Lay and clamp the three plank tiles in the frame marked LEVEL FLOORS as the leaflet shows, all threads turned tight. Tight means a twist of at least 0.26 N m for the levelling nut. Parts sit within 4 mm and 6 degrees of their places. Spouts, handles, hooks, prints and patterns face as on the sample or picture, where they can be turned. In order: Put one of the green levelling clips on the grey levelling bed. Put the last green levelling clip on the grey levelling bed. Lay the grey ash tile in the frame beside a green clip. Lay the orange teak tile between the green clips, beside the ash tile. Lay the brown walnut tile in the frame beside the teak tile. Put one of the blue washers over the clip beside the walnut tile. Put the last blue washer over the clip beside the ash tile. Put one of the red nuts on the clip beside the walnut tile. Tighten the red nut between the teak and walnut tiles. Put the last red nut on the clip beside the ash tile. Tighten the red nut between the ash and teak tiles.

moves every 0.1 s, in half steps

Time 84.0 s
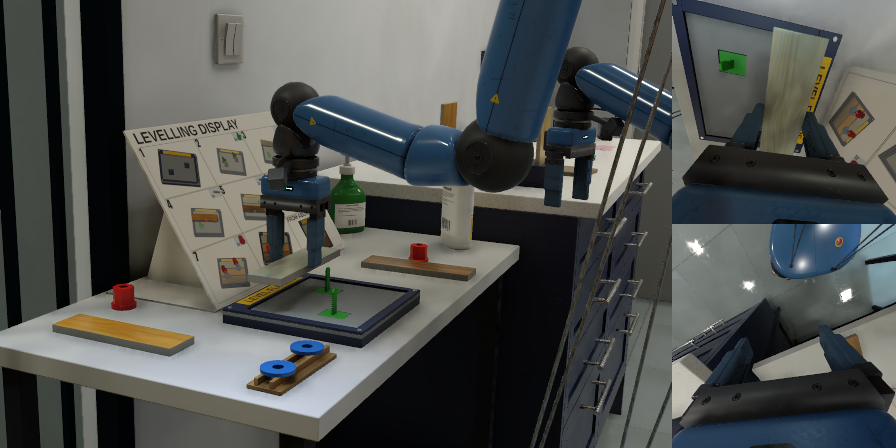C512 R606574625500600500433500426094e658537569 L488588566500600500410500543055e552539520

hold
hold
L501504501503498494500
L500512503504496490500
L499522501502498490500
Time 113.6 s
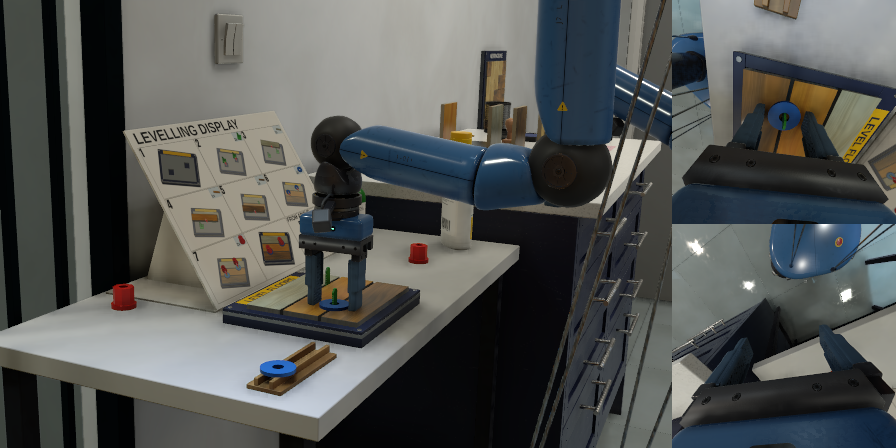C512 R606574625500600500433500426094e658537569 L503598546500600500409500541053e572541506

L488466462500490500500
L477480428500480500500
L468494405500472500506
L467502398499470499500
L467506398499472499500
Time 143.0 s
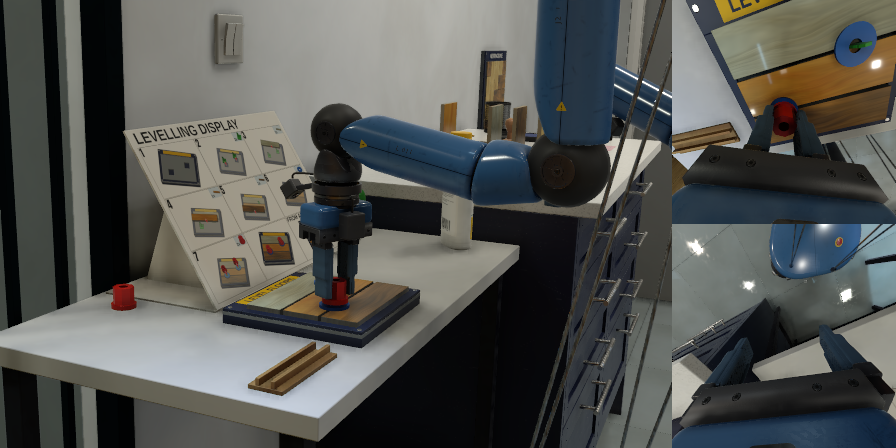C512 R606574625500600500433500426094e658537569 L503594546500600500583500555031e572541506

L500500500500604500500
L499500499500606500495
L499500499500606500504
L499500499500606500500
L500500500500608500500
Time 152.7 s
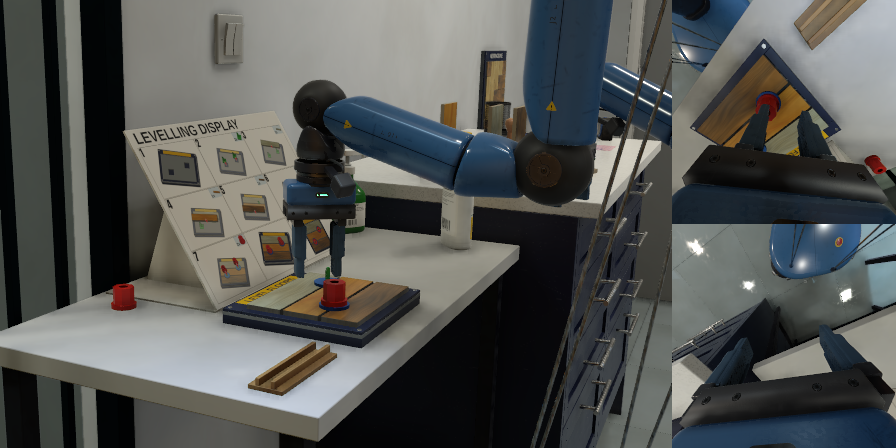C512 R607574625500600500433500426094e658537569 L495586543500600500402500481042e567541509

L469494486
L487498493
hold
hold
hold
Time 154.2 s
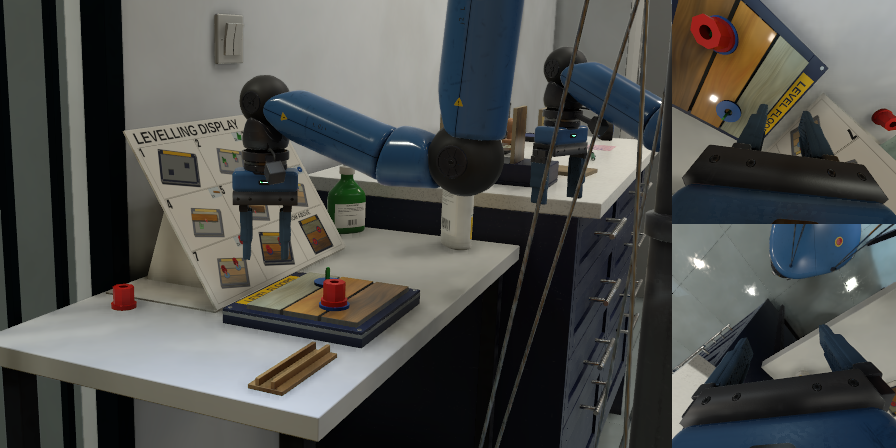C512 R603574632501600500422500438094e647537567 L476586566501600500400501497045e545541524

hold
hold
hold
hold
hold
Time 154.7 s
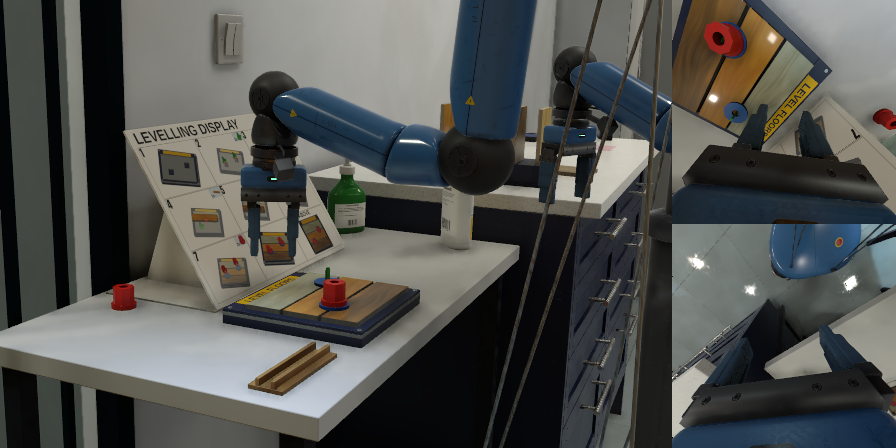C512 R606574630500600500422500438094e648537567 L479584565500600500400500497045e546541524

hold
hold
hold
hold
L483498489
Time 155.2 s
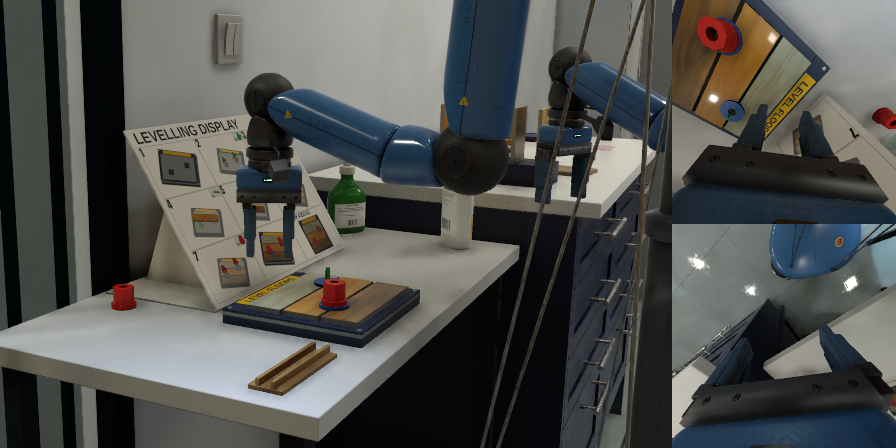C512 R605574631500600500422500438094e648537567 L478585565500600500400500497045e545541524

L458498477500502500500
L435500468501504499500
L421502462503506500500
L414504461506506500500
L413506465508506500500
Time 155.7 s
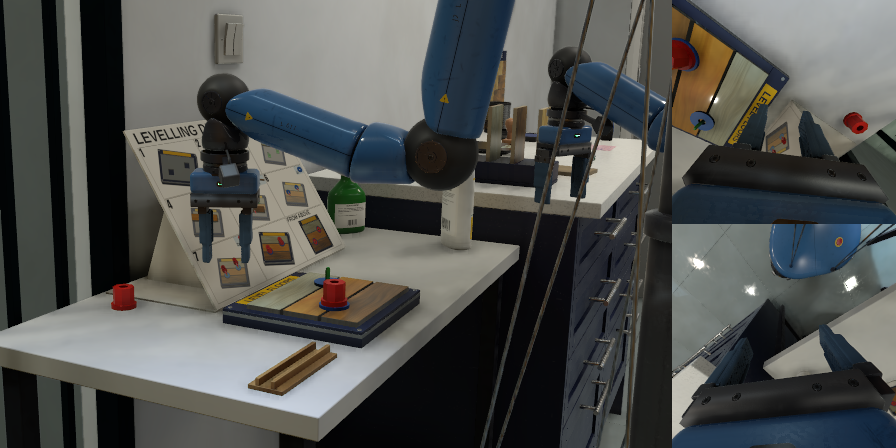C512 R605574631500600500422500438094e648537567 L463585557501600502400501500045e534539527

L413508479513508502500
L410514496517510500500
L409518516520510500500
L412520533523510500500
L419520543524510499500
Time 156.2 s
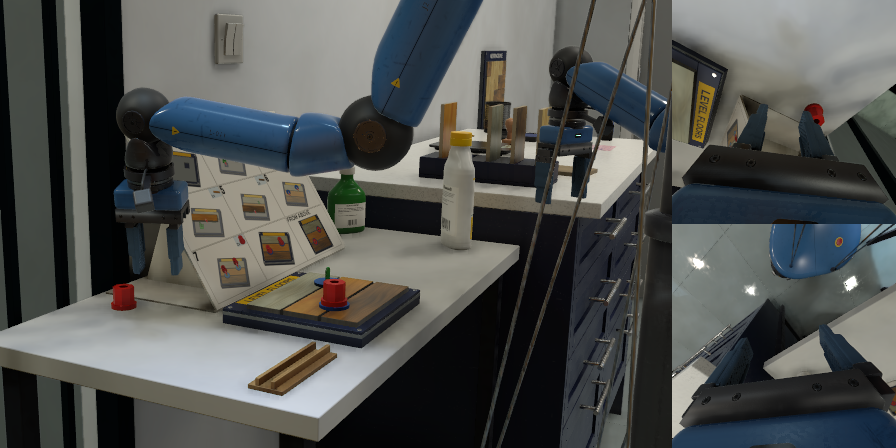C512 R605574631500600500422500438094e648537567 L436590557503598520401501510045e512533529

L430518546523510497500
L450514538517508500500
L470508524511504500500
L486502514506502500500
L496500507
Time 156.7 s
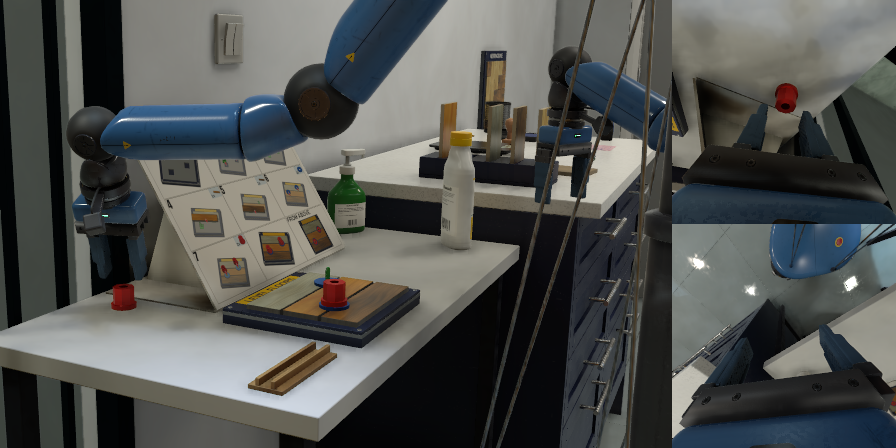C512 R605574631500600500422500438094e648537567 L423593565506594533401500517045e497524532

L500500503
hold
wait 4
L500500500
hold
hold
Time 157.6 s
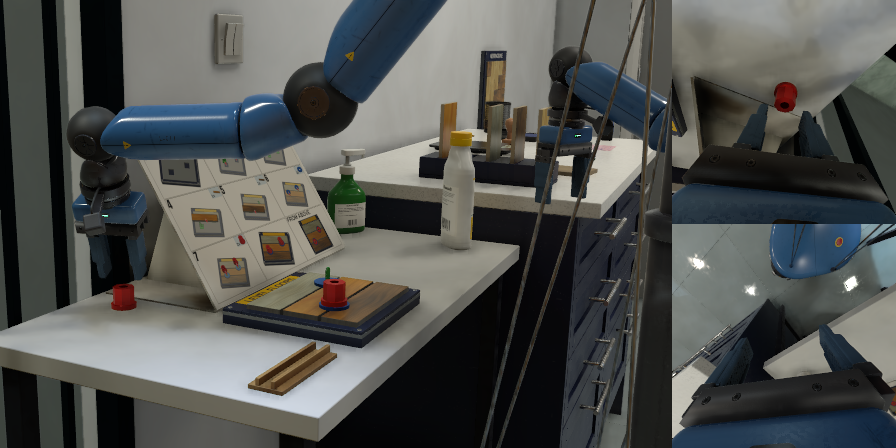C512 R605574631500600500422500438094e648537567 L423593566506594533401500517045e497524532

L501512499503510500500
L503528497503518500500
L501538499500512500500
L500540500500506500496
L500526500500502500500
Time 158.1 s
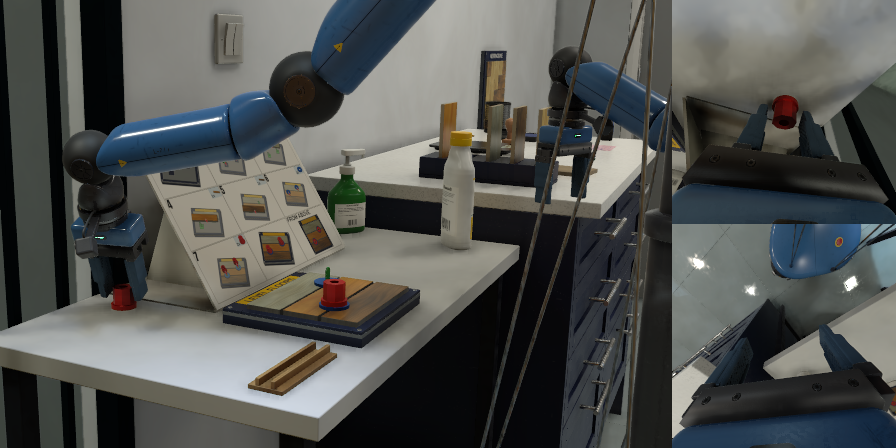C512 R605574631500600500422500438094e648537567 L423602565509594534403500526045e492521532

L499512499
hold
L500498500500500500496
hold
L500500500500500500496
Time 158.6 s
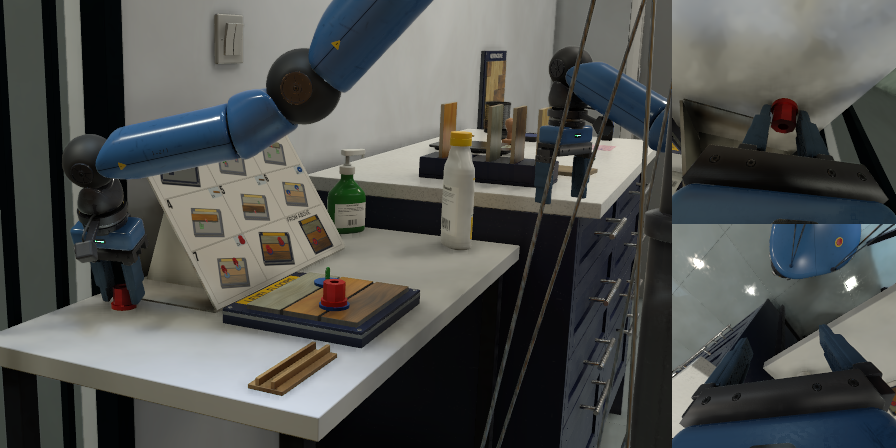C512 R605574631500600500422500438094e648537567 L423603565509594533403500526033e491520532

hold
L500500500500500500496
hold
L501498499500500500496
hold
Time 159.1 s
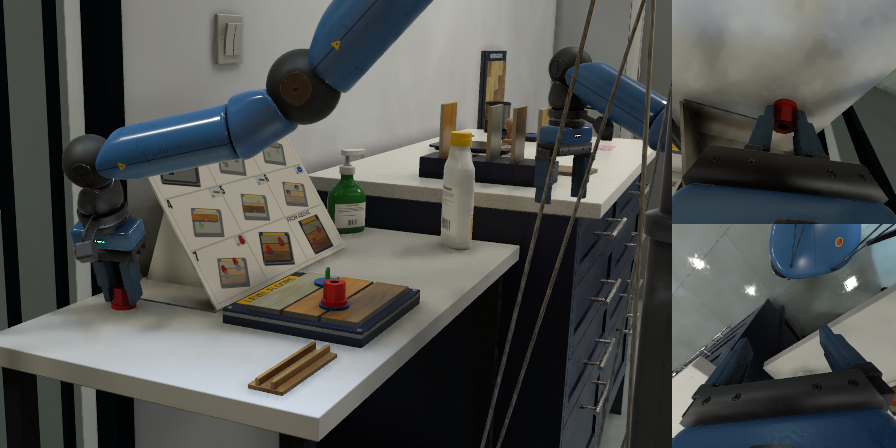C512 R605574631500600500422500438094e648537567 L423603565509594533403500526030e491520532

hold
L503476500
L506452497500496500500
L519436487500490500500
L534428478500484500500
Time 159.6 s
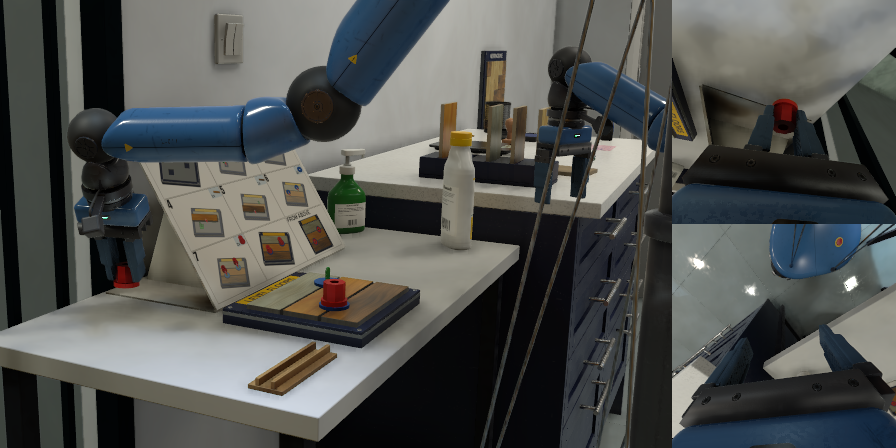C512 R605574631500600500422500438094e648537567 L426592563507594534402500520030e498525531

L553434468500478500500
L567444460501470499500
L577458464501466499500
L581472477501466499500
L585484498500464497500
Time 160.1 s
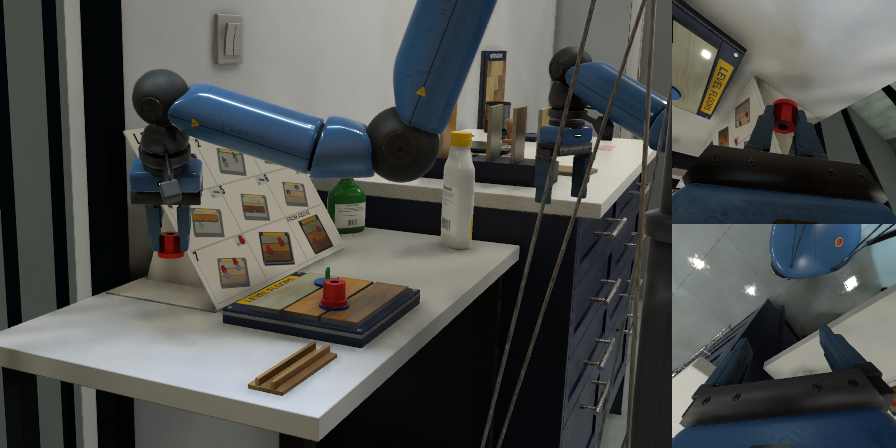C512 R605574631500600500422500438094e648537567 L445579555496594534400499490030e523537525

L586494519499464499500
L587506535500464500500
L589512542501464499500
L590514543501466499500
L590516540500466500500
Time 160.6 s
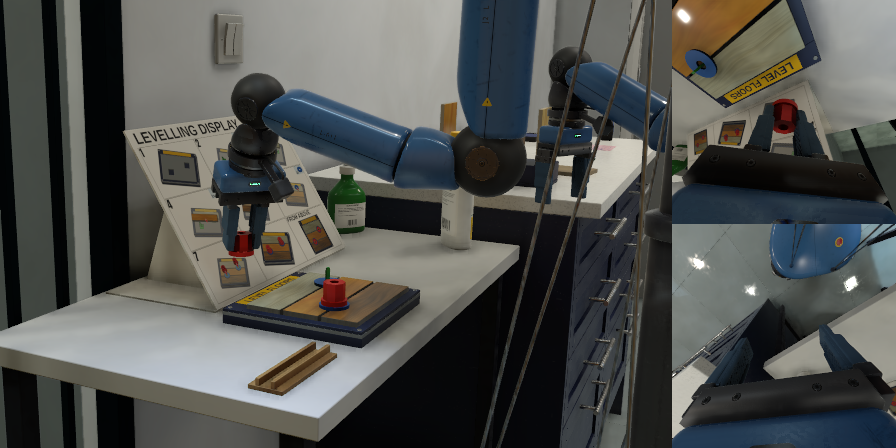C512 R605574631500600500422500438094e648537567 L470581565485594531410500457030e550541522

L589516536500464500500
L590516532503464500500
L590516529503464500500
L586514528501466499500
L571512520501472499500
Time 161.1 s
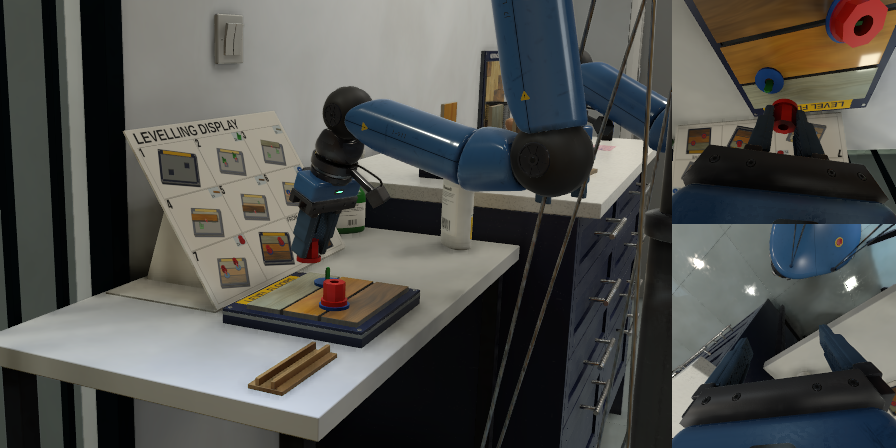C512 R605574631500600500422500438094e648537567 L495586574475594524429499430030e567538506

L548508515501480499500
L525504509501488499500
L511502503
L506502500
hold
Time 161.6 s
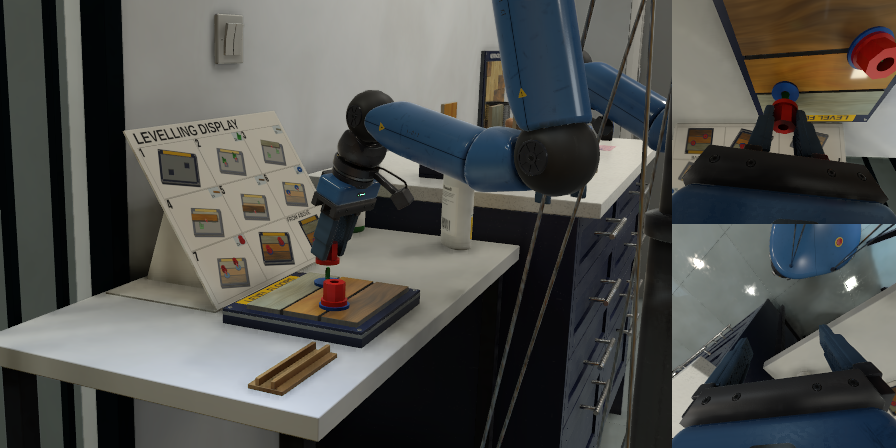C512 R605574631500600500422500438094e648537567 L500587575474594523435500424030e567536501

hold
L500508500499500499500
L501516501
L501518501
L500518500
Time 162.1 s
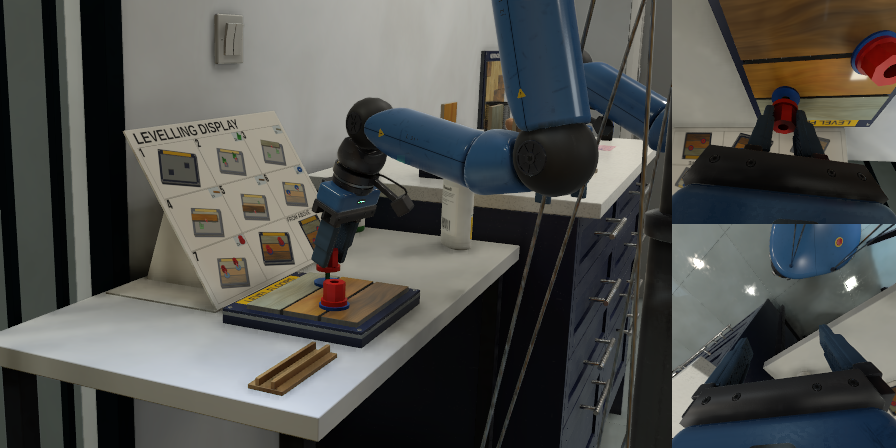C512 R605574631500600500422500438094e648537567 L500590576474594522435500424030e566536501

L501516499
L501512499
L500506500
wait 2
L500502500500500500512
hold
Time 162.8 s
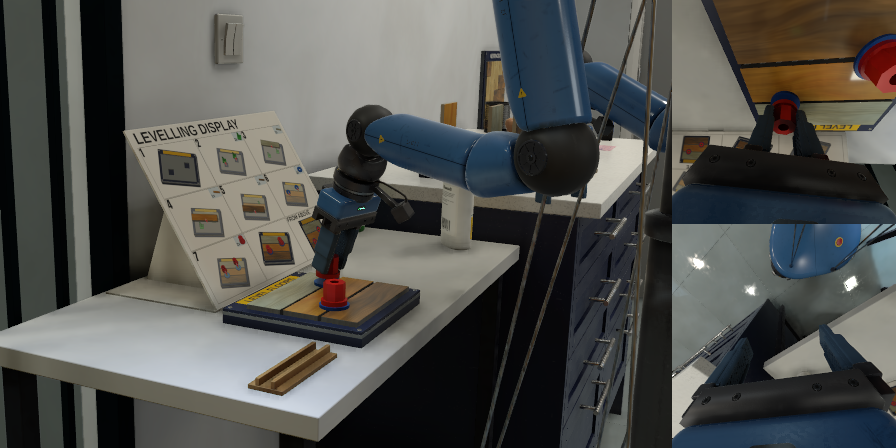C512 R605574631500600500422500438094e648537567 L500592575474594522435500424030e567536501

hold
hold
hold
hold
hold
L500500500496500496500
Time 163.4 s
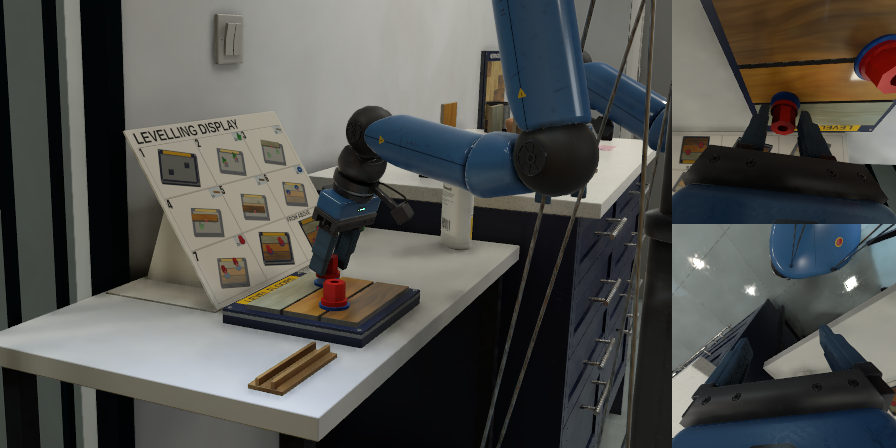C512 R605574631500600500422500438094e648537567 L500592575474594522435500424042e567536501

L500500500490500490500
L500502500486500483500
L500502500482500479500
L500500500479500476500
L500500500480500477500
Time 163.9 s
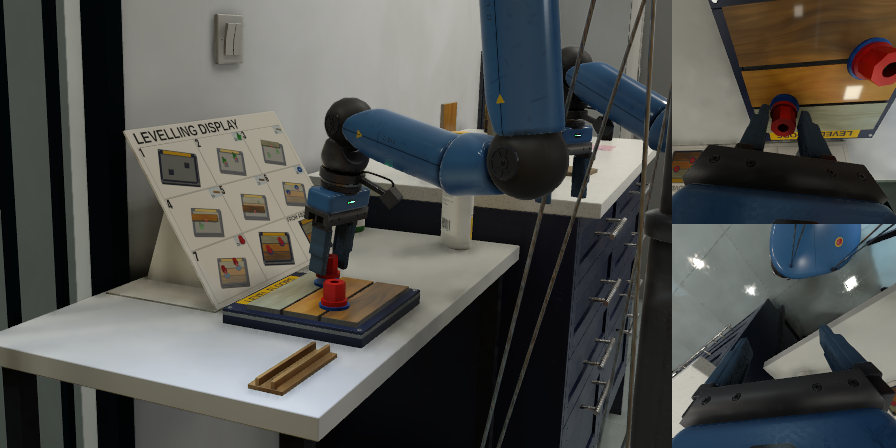C512 R605574631500600500422500438094e648537567 L500593575490599508435500424042e559539511

L500500500485500484500
L501500499489492489500
L501498499496456493500
L500498500500416497500
L500500500500400500500
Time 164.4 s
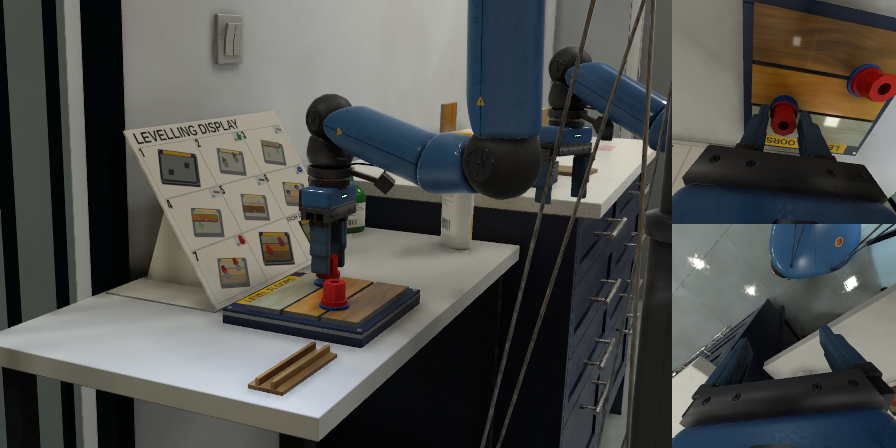C512 R605574631500600500422500438094e648537567 L500593575500600500463500407042e554540516

L500500500500396500500
L500500500500396500500
L500500500500396500500
L500500500500396500500
L501498499500396500500
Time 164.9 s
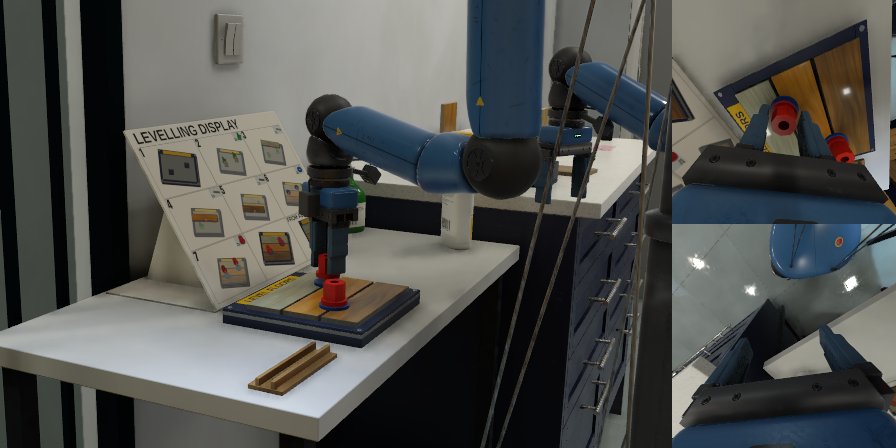C512 R605574631500600500422500438094e648537567 L500593575500600500559500419042e554540516

L501498499500396500500
L500500500500398500500
L500500500500398500500
L500500500500396500500
L500500500500396500500
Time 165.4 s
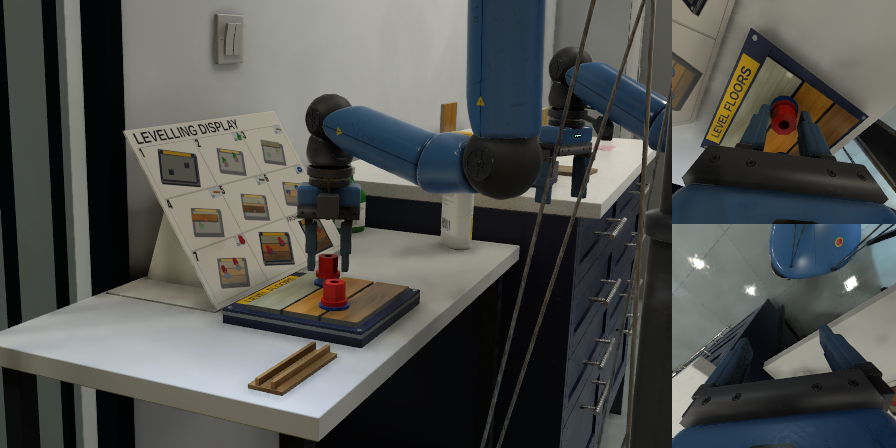C512 R605574631500600500422500438094e648537567 L500593575500600500600500505042e554540516

L500500500500402500500
L500500500500440500500
hold
L500500500500498500500
L500498500500500500496
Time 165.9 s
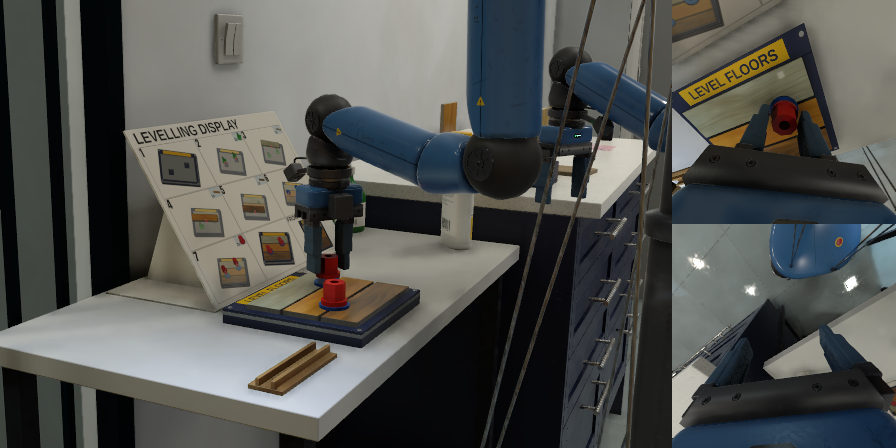C512 R605574631500600500422500438094e648537567 L500593575500600500587500550042e554540516

hold
hold
L500500500
L500500500500500500496
hold
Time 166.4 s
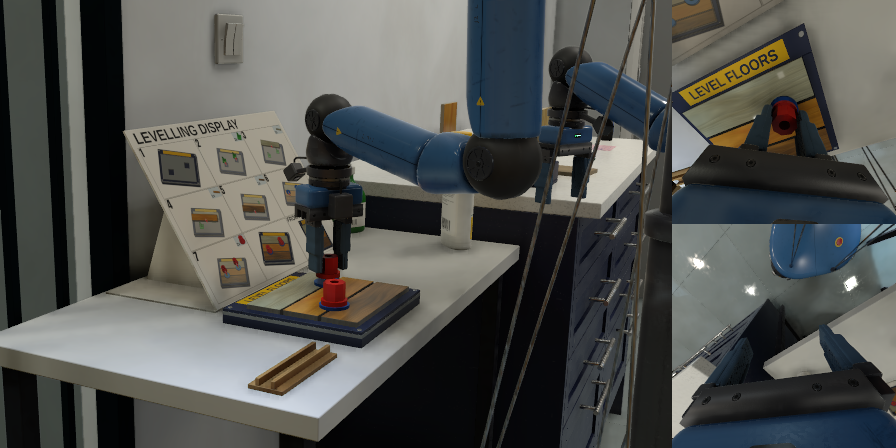C512 R605574631500600500422500438094e648537567 L500593575500600500587500550035e554540516

L500500500500500500496
hold
L500500500500500500496
hold
hold
L500502500
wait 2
L500502500500548500504
L500502500500594500500
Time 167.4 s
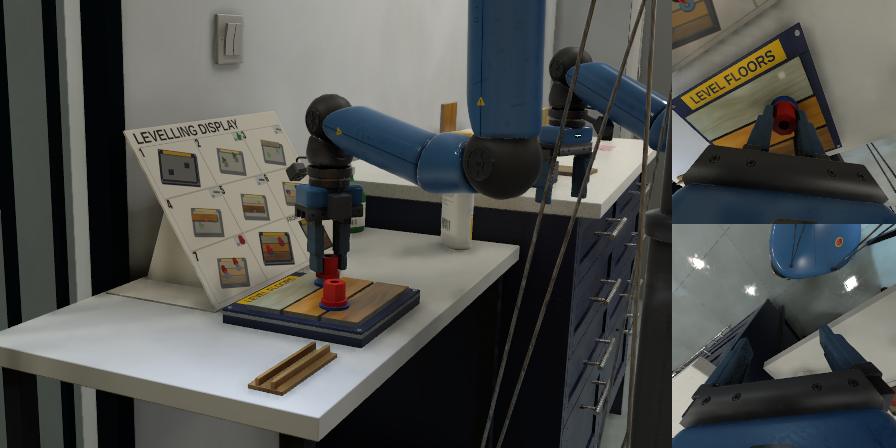C512 R605574631500600500422500438094e648537567 L500593575500600500593500537031e554540516

L500504500500608500500
L500504500500608500500
L500502500500608500500
L500502500500610500500
L500502500500610500500
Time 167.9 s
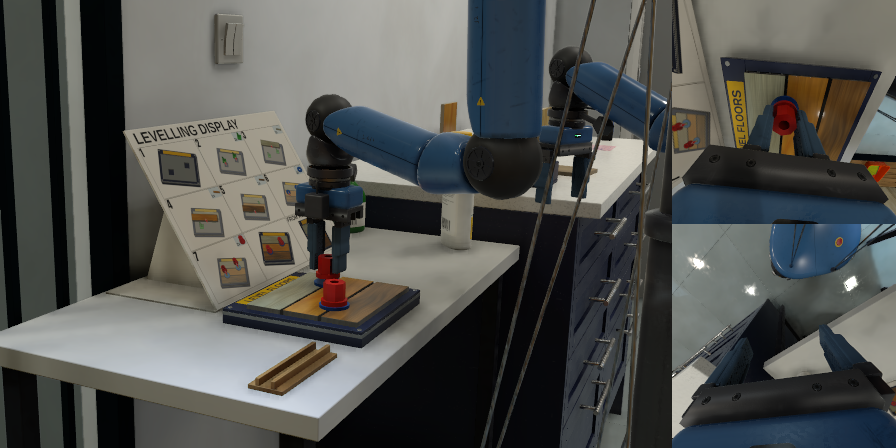C512 R605574631500600500422500438094e648537567 L500593575500600500579500439031e554540516

L500502500500610500500
L500502500500610500500
L500502500500608500500
L501502499500608500500
L501502499500610500500
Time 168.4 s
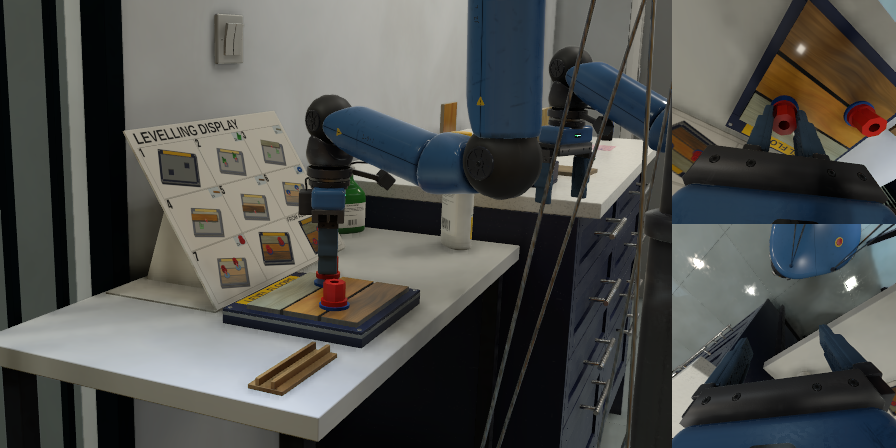C512 R605574631500600500422500438094e648537567 L500593575500600500486500401031e554540516

L500502500500610500500
L500502500500608500500
L500502500500608500500
L500502500500608500500
L500502500500610500500
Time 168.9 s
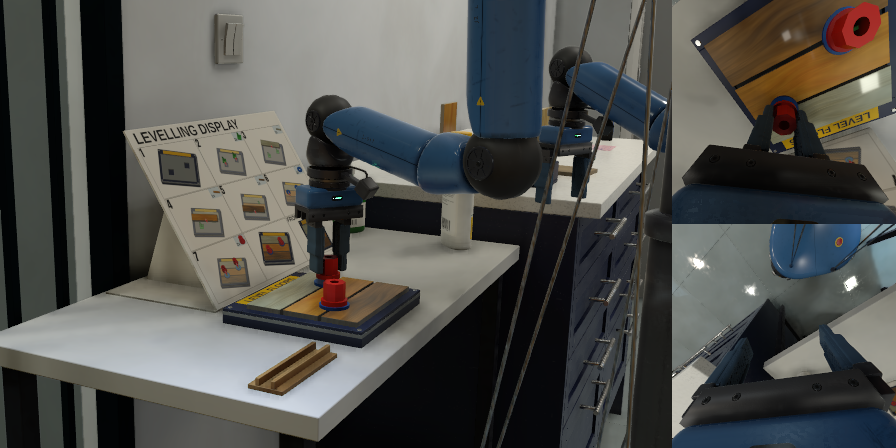C512 R605574631500600500422500438094e648537567 L500593575500600500412500453031e554540516

L500502500500608500500
L500502500500608500500
L500502500500608500500
L500502500500608500500
L500502500500608500500
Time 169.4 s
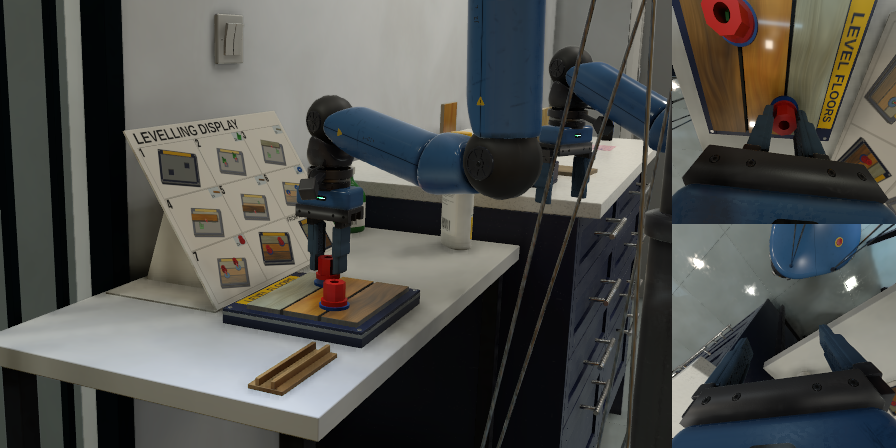C512 R605574631500600500422500438094e648537567 L501593575500600500421500561031e554540516

L499502499500610500500
L499502499501610499500
L500502500500608500500
L500502500500608500500
L500502500500608500500
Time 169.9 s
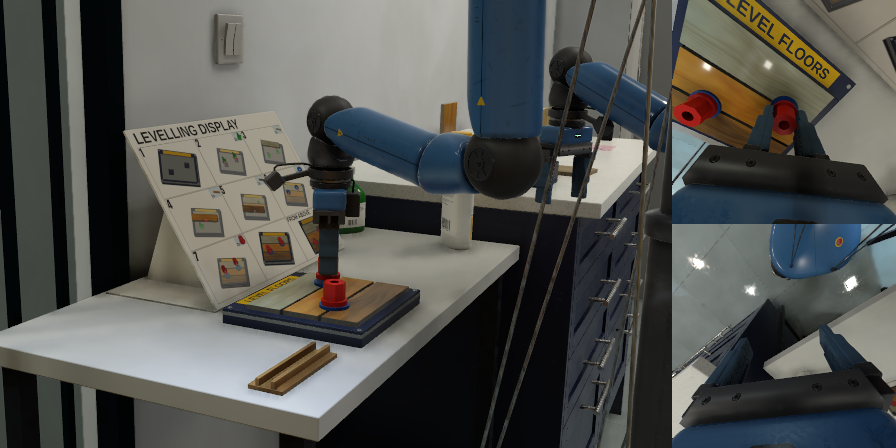C512 R605574631500600500422500438094e648537567 L501593575500600500513500599031e554540516

L500502500500600500500
L500502500500562500500
L500502500500522500500
hold
hold
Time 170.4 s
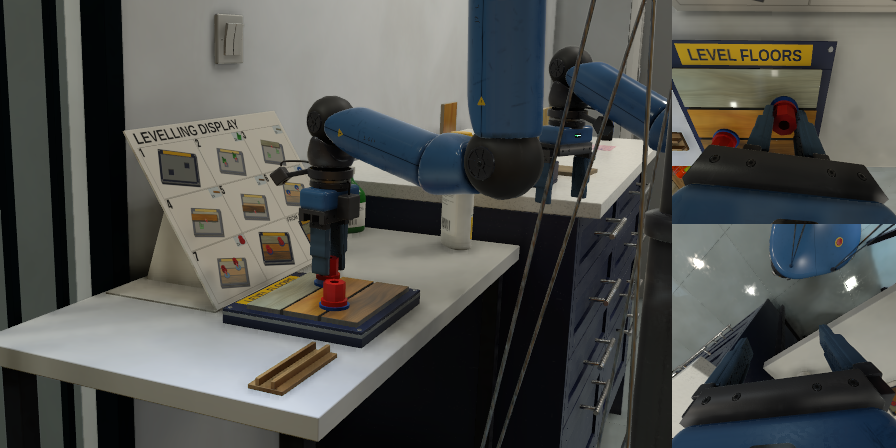C512 R605574631500600500422500438094e648537567 L501593575500600500559500581031e554540516

L500502500501494499510
L500502500501482499508
L500502500499446499500
L500502500499412499500
L499498501500396500500
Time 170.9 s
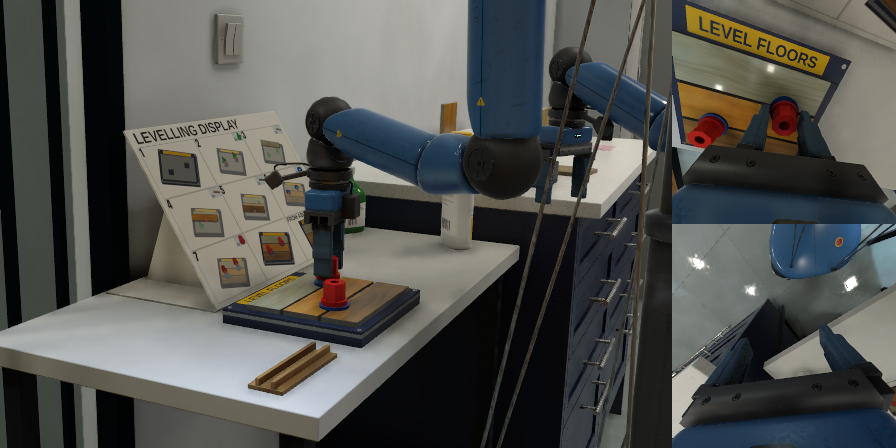C512 R605574631500600500422500438094e648537567 L501594575500600500533500594041e554540516

L500498500500394500500
L500500500500396500500
L500500500500396500500
L500500500500396500500
L500500500500396500500
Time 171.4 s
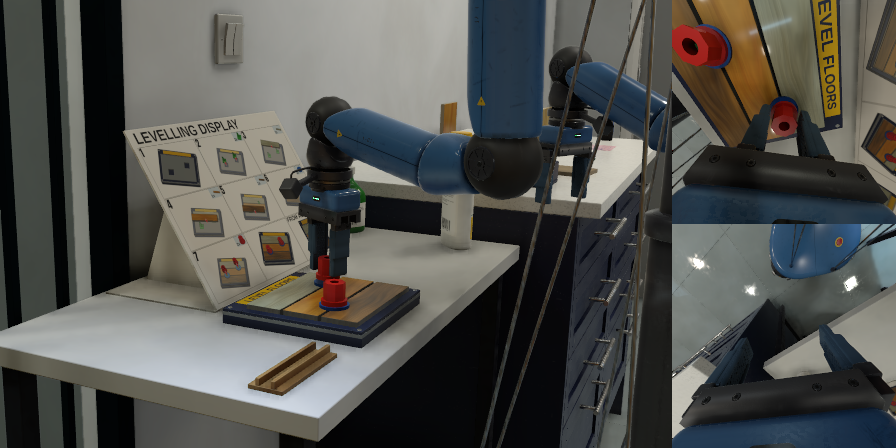C512 R605574631500600500422500438094e648537567 L500594575500600501430500572039e554540516

L500498500500396500500
L500498500500396500500
L500500500499394499500
L500500500499394499500
L500500500500396500500
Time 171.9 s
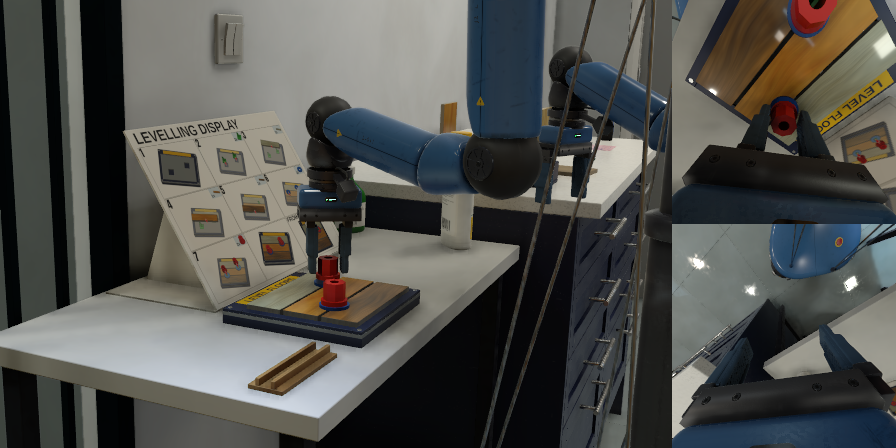C512 R605574631500600500422500438094e648537567 L500594575500600500402500478039e554540516

L500500500500396500500
L501500499500396500500
L500500500500396500500
L500498500500396500500
L500498500500396500500
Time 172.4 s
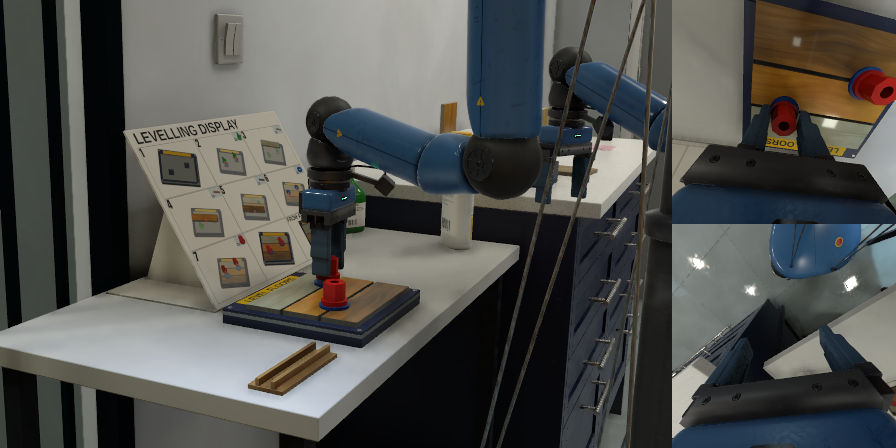C512 R605574631500600500422500438094e648537567 L500593575500600500466500406039e554540516

L500500500500396500500
L500500500500396500500
L500500500500396500500
L500500500500396500500
L500500500500394500500
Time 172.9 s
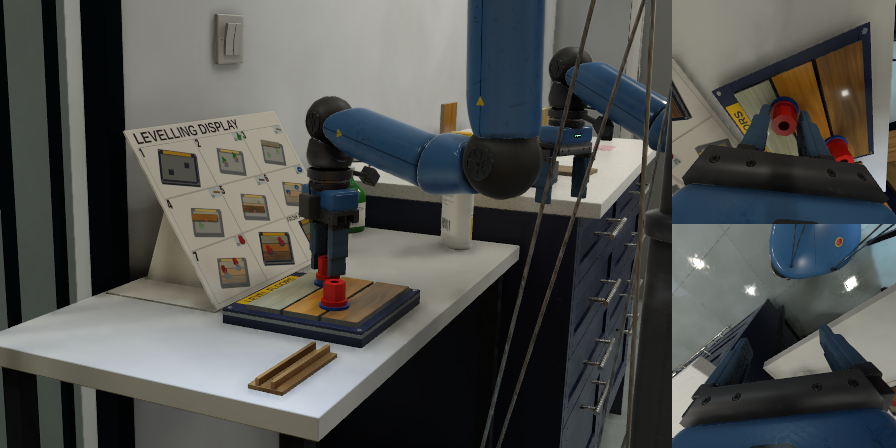C512 R605574631500600500422500438094e648537567 L500594575500600500561500421039e554540516

L501498499500396500500
L501498499500396500500
L500500500500396500500
L500500500500396500500
L500500500500402500495
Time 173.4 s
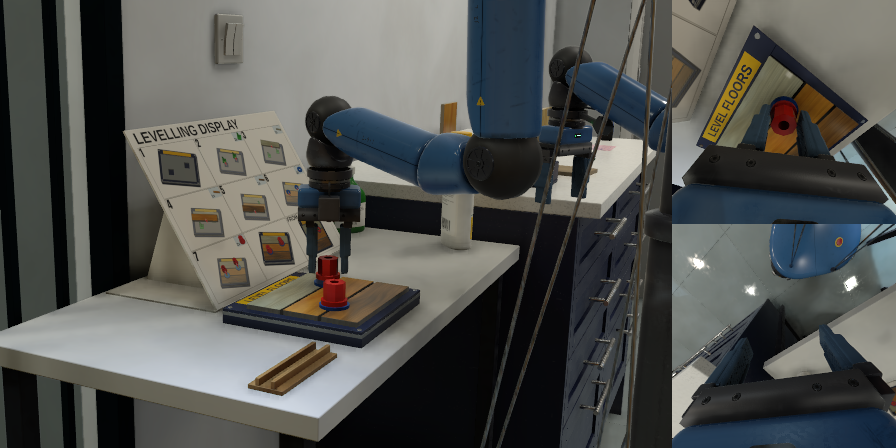C512 R605574631500600500422500438094e648537567 L501593575500600500600500510039e554540516

L500500500500434500500
L500500500500470500495
L500500500500490500495
L500500500500504500500
L500500500500544500495
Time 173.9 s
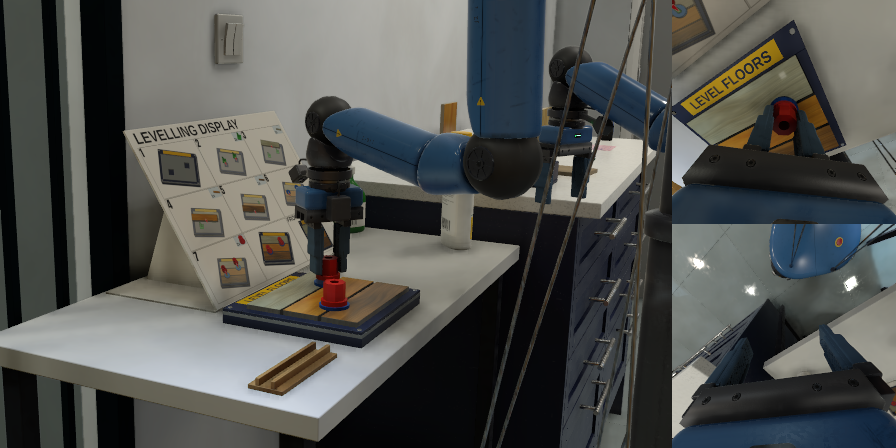C512 R605574631500600500422500438094e648537567 L501594575500600500592500539031e554540516

L500500500500586500500
L500500500500604500495
L500500500500606500504
L500500500500606500500
L500500500500606500500
